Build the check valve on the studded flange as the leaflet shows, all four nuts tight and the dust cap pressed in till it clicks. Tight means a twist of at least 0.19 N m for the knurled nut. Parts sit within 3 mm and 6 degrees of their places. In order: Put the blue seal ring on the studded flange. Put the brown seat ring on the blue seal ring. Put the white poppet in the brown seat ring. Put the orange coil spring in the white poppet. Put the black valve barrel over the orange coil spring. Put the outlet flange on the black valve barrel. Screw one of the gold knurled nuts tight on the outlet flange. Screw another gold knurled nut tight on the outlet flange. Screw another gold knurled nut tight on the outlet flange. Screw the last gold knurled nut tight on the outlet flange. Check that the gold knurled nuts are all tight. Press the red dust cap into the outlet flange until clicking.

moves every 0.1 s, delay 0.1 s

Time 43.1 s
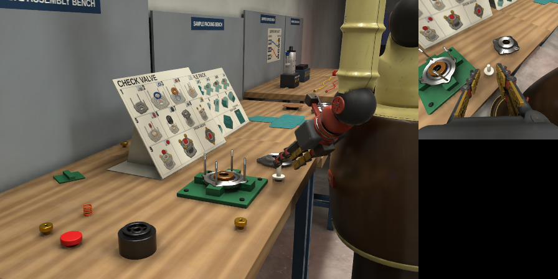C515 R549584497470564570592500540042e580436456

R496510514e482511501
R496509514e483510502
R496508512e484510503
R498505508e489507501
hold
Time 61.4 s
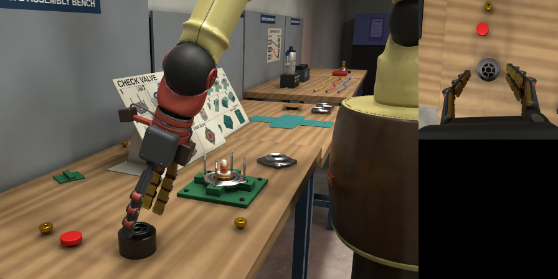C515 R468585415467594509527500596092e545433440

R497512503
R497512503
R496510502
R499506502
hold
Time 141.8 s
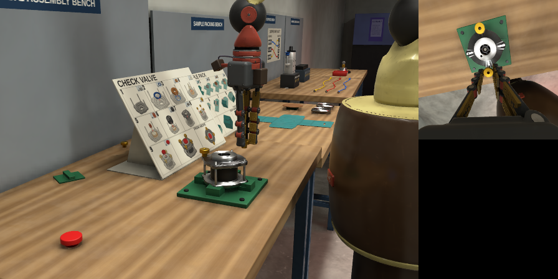C515 R521566483500600500557500582023e562400483

hold
hold
hold
hold
hold
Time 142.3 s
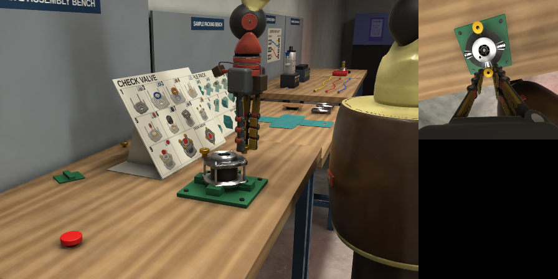C515 R521567483500600500558500582023e561401483

hold
hold
R502503501
R502508502
R501509503
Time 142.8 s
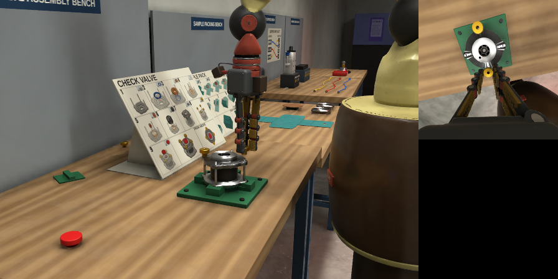C515 R521569483500600500558500582023e559402483

R500506502
R501502501
hold
hold
hold
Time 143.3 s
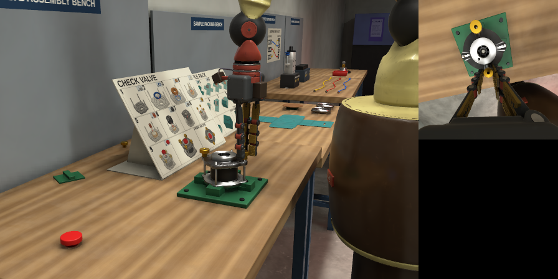C515 R521571483500600500558500582023e557403483

R501499501500521500500
R501499501500543500500
R501499501500553500500
R501499501500553500500
R501499501500554500500
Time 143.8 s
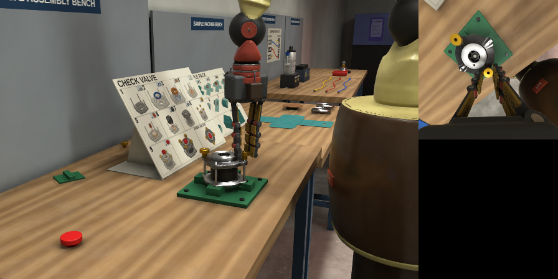C515 R521571484500600501596500527023e557404483

R501499501500554500500
R501499501499554500500
R501499501499553501500
R501499501500554501500
R501499500500554501500
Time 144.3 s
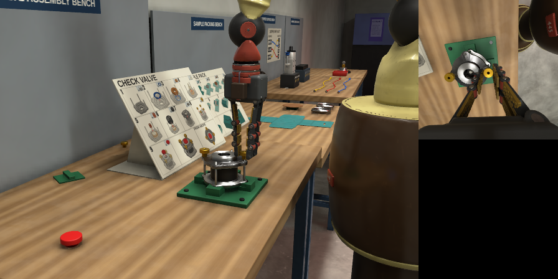C515 R521571484500600501576500435023e557404483

R501499500500553500500e495501500
R501499501500553500500
R501499501500554501500
R501498501500554501500
R501498500500554501500
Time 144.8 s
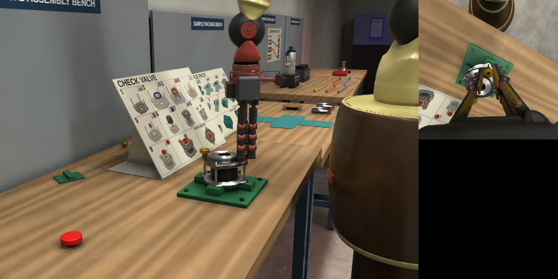C515 R521572484501600501489501401023e557404483

R501498500499554501500
R501498500499553501500
R501498501500553501500
R501498501500554500500
R500498503500556500500
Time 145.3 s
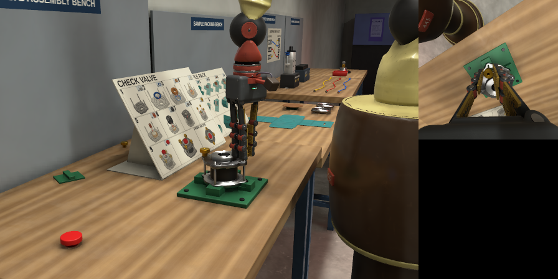C515 R521572483500600500408500462023e557404483

R501498503500554500500
R501498502500554500500
R501498501500554500500
R501498501500554500500
R501498501500554500500
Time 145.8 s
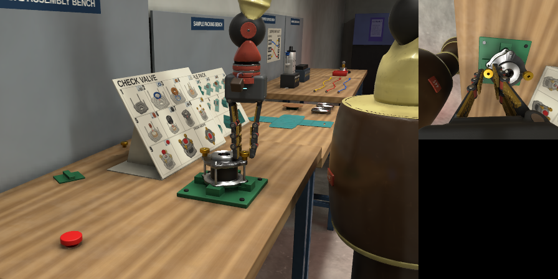C515 R521572483500600500417500555023e558404483

R501498501500554500500
R501498501500554500500
R502498501500550500500
R502498501500532500500
R502498500500513500500
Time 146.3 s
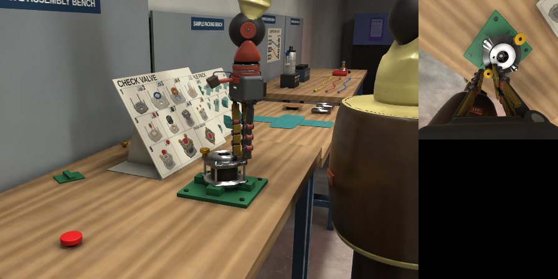C515 R521572484500600500477500597023e558404483

hold
hold
R502498501500500499511
hold
hold
hold
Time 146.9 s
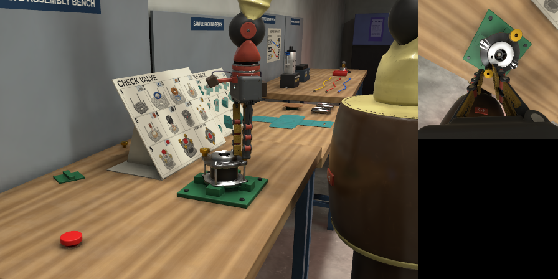C515 R521572483500600500480500598028e558404483

hold
hold
hold
R501497500
R501495500500496501500
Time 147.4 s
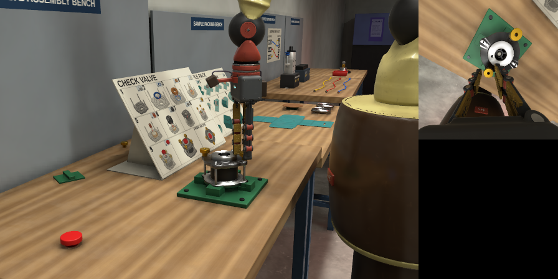C515 R521571483501600500479500598034e558404483

R501496501500477501500
R502498501500456500500
R501500501500445500500
R501499501500443500500
R501499501500442500500
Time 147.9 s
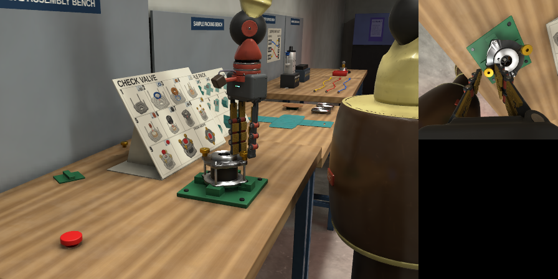C515 R521571483500600500426500567034e559404483

R501499501500442500500
R501499501500443500500
R501499501500443500500
R502498501500443500500
R502498501500443500500
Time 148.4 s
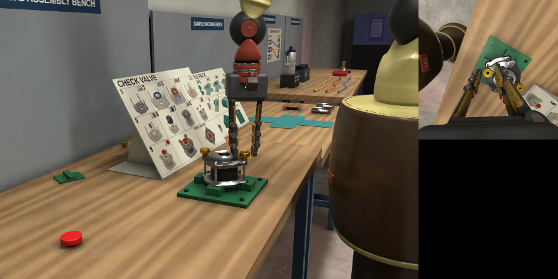C515 R521571483500600500408500460034e559404483

R501498501500443500500
R500499501501442500500
R500499501501442500500
R501499501500443500500
R501498501500443500500e495501501
